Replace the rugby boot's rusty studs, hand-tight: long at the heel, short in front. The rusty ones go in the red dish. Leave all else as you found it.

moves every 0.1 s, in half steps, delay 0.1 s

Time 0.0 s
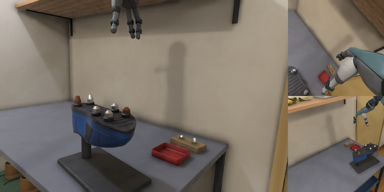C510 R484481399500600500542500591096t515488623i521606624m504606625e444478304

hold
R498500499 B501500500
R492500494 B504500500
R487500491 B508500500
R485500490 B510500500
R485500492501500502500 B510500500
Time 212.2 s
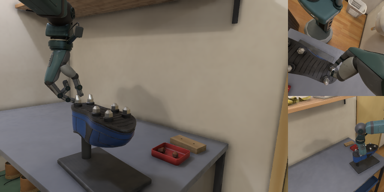C510 R448529397552580530431560460005t513532624i516560624m507544570e442468307

R499504513500592500500t506529488i505476489m500500497
R501504512502598499500t506525490i504480491m500500497
R506504513502600499500t505523492i503482493m500500497
R507504512500602500500t505521493i503484494m500500497
R509504510500602500500t505520493
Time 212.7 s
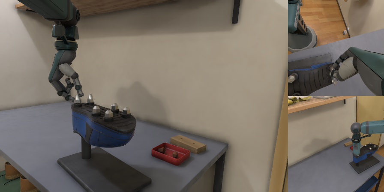C510 R448529398558580485423560519005t514532624i517559624m507544565e442472315

R511504510500604500500i502485494m500501498
R514504505500604500500
R513504503500604500500t505522492i502483494
R515504502500604500500t505524491i503481493
R514504498500598500500t506526490i504479492
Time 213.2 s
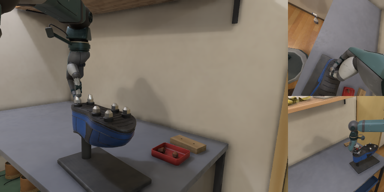C510 R449529399524580445469560574006t514532624i516560624m507545563e445475319

R510504497500564500500t506525490
Rt506524491i503480492
hold
Rt505523492i503482493
Rt504517494i503486495
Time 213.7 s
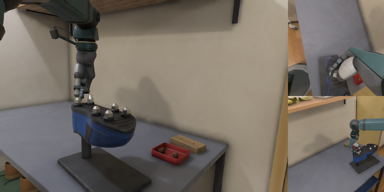C510 R450529399496580441505560580006t515532624i516560625m507545562e447475318

R499502496t501506499i500495499
R497498497498494501500t500499500i499501500
R493498498498458501500t500497500i499503500
R489500499500416500500t500496500i500502500
R484500496500394500500t500497500
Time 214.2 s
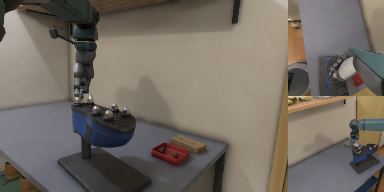C510 R450528399503580440496560580009t514531624i515563625m507545562e447475319

R484500494500392500500
R489500490500392500500i500500499
R491498488500392500500t500499500m500500501
R492498486500394500500t501499500i500501500m500499505
R494500485500394500500i500502501m500499506
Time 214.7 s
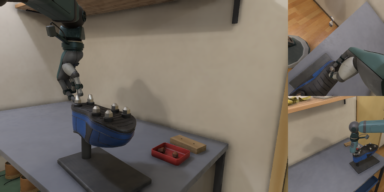C510 R448528398551580469432560542012t514528624i515564624m507545563e443474317

R498500486498396501500
R503500487498398501500m499498504
R505500486500398500500m499498504
R507502488500406500500
R504500493500440500500m500500502
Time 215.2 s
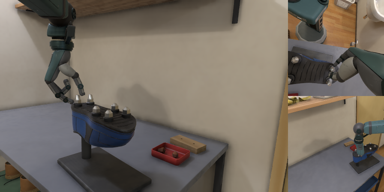C510 R448529397556580522426560470012t515527624i515566625m506542571e442469308

hold
Rm500501501
Rm500501501
Rt500504500i500495500m500502502
R501502502500508500500m500501502
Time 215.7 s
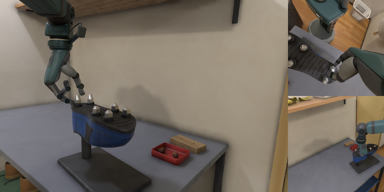C510 R448529397548580536436560452012t515527624i515566625m506543573e442467305

R501504502500514500500t500504500i500495500
R501504502500512500500t500499500i500499500
R501502502500512500500t501515496i502485495m500500498
R500502506500540500500t503529488i505472487m500500497
R499502511500574500500t504527490i505475489m500500497
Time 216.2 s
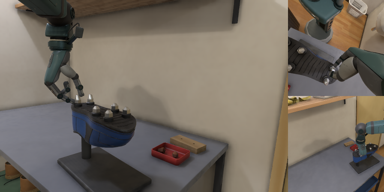C510 R448529397552580530431560460007t515531624i516561625m506543573e442468306

R499502513500594500500t505528489i505474489m500500497
R500502515500600500500i505474488m500500497
R504502514500602500500t505529488i505474488m500500497
R507502512500602500500t505527489i505477489m500500497
R509502510500604500500t504523491i503480491m500500497
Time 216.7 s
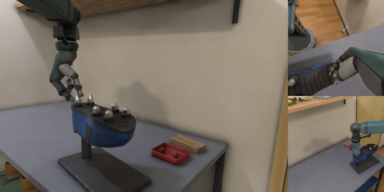C510 R448529398557580481424560525005t514531624i516559625m506544569e442472315

R513502509500604500500t504521493i503482493m500500497
R514502507500606500500t504519494i503484494m500500497
R516502504500606500500t504518494m500500497
R515504502500606500500i502485494m500501498
R514502498500598500500t504517495i502486495
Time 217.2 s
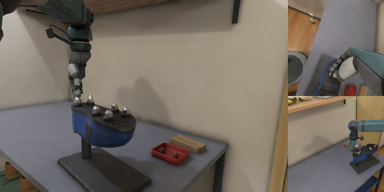C510 R449529399519580443475560576006t514531624i516559625m507544564e445476320

R510502497500564500500t504519494i502485495m500501499
Rt504520493i503482494
hold
hold
R501500496t502510497i501491497
R499498496500494500500t500501500i500501500
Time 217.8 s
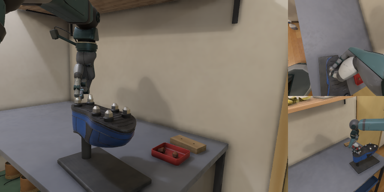C510 R450529399496580440505560580006t514531624i516560625m507545563e447475319

R493498498500458500500t500498500i500502500
R489498497500416500500t500496500i500503500
R486500495498394501500
R486500493498392501500
R487500491500392500500
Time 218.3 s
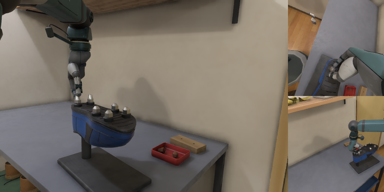C510 R449528399531580448460560569013t514527624i515565626m507545563e445476319

R491498488500392500500
R492498486500394500500i500501500m500499505
R494500485500394500500t501500500m500499504
R498500486500396500500i500501500m500499507
R503498487500398500500i500501500
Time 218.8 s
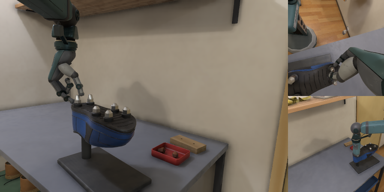C510 R448528398560580496420560506013t515527624i515565626m507544567e442472314

R505500486500398500500m500501504
R505502488500406500500m500500502
R504502493500440500500m499500502
Rm499500502
R500500500498496501500m500500502
